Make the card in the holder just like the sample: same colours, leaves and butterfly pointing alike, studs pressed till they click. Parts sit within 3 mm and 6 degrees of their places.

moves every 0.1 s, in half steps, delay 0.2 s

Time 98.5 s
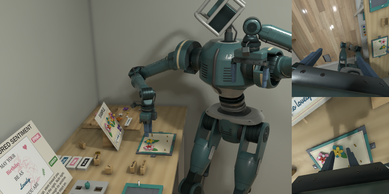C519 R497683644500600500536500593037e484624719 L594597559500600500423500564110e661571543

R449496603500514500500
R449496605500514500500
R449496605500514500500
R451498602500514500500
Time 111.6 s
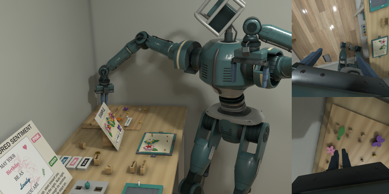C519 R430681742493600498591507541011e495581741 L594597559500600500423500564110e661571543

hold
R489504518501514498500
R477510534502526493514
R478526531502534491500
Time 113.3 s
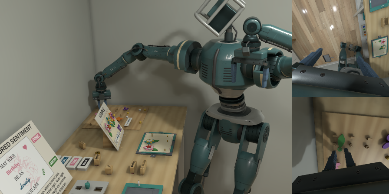C519 R426694748500600500599500515025e488598736 L594597559500600500423500564110e661571543

hold
R500500500501500502484
hold
hold
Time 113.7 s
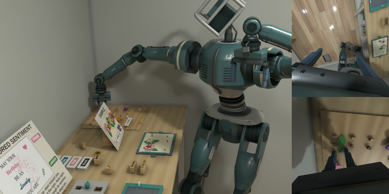C519 R426696748500600500599500515025e488599735 L594597559500600500423500564110e661571543

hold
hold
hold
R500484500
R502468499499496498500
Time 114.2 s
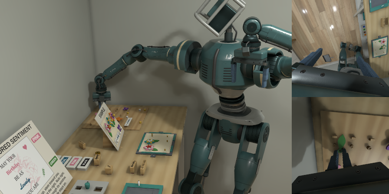C519 R426696748500600500599500515013e488599735 L594597559500600500423500564110e661571543

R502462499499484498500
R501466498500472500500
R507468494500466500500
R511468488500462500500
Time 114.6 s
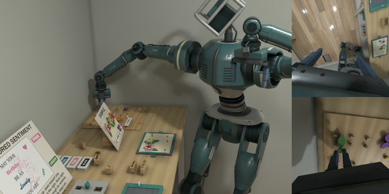C519 R426690748500600500598500520014e489595736 L594597559500600500423500564110e661571543

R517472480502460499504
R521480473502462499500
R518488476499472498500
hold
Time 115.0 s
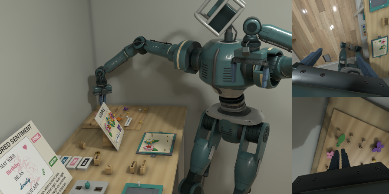C519 R428684745500600500589500545008e492587739 L594597559500600500423500564110e661571543

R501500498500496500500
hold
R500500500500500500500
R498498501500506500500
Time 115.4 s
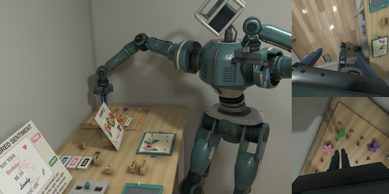C519 R431682742500600500582500557008e493584739 L594597559500600500423500564110e661571543

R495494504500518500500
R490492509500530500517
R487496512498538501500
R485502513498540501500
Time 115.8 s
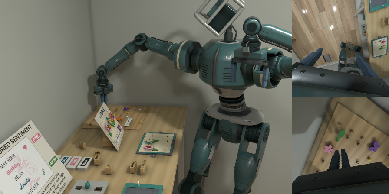C519 R430682743500600501585500552008e493583739 L594597559500600500423500564110e661571543

R483508513500540500500
R485512513500538500500
R490518509500538500500
R491520505501538502500
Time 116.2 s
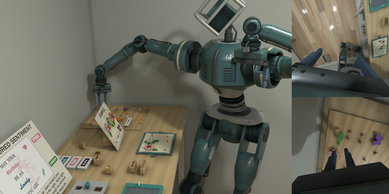C519 R428681745500600500596500529025e491587738 L594597559500600500423500564110e661571543

R494522502501540502500
R499520502498538501500
R499518502498538501500
R498520501500536500500
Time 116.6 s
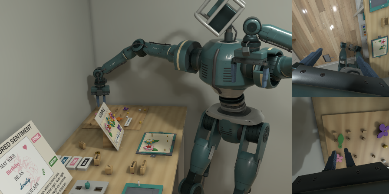C519 R425686747500600500600500497025e489592737 L594597559500600500423500564110e661571543

R499524498501524502500
R500522500500514500500
R500512500500506500500
R500504500
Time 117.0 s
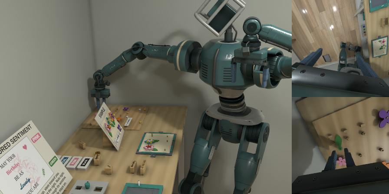C519 R425690747500600500596500473025e489595736 L594597559500600500423500564110e661571543

hold
hold
R501510502
R501520504500502500500
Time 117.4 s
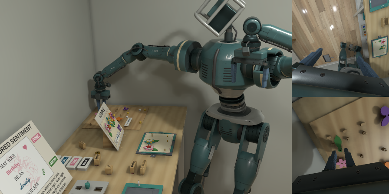C519 R425692747500600500595500470025e488597736 L594597559500600500423500564110e661571543

R501522502
R500514500
R498506501
hold
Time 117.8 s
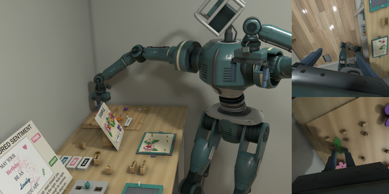C519 R425696747500600500595500469025e488599735 L594597559500600500423500564110e661571543

R500502500500500500485
hold
R498504501
hold
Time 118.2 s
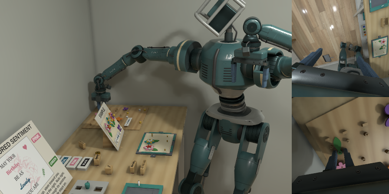C519 R426696747500600500595500469017e488600735 L594597559500600500423500564110e661571543

hold
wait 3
R498494501
R498484501
R500474500
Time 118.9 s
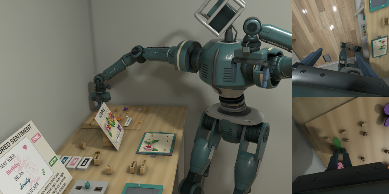C519 R426696747501600500595499469014e488600735 L594597559500600500423500564110e661571543

R502470499
R502480499
R500492500
hold
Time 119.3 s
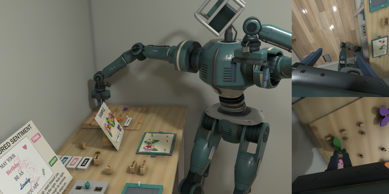C519 R425691747500600500595500469014e488596736 L594597559500600500423500564110e661571543

hold
R517500509500494500500
R535500519500490500500
R543500525500488500500
